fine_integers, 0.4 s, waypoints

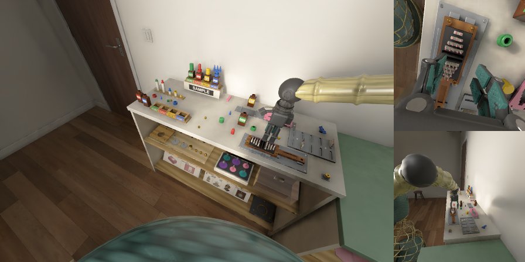R 662 -243 82, 1 0 -100, 94 -34 1, 58. Base. Head 10 45. Camera 130 14 592, 69 12 -71, 17 -99 0
66200,-24302,8193,25611,18059,57,5791,0,0,0,1683,7909

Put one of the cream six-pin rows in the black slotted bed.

68903,-40597,6901,25611,18047,45,6197,13,0,6,1681,7909
